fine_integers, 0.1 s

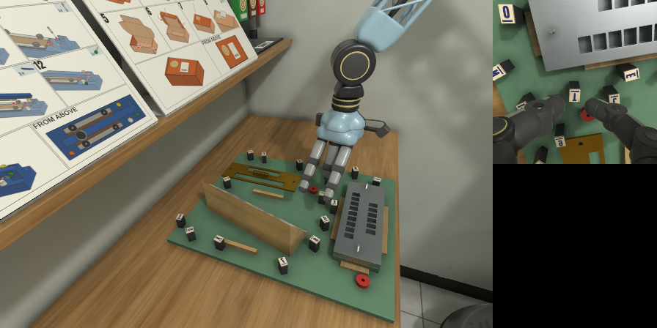R 736 -12 84, 1 5 -100, 23 97 5, 21, tips 0 -23 176, 30 125 156, 0 21 178, -30 125 156. Camera 696 589 511, 37 -74 -56, -91 -40 -8
73563,-1229,8427,3698,31145,722,2099,0,-2330,17569,3034,12513,15647,0,2099,17787,-3034,12512,15648

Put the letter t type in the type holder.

73480,-1196,7812,3699,31142,724,2113,0,-2321,17577,3034,12570,15586,0,2129,17776,-3034,12570,15586
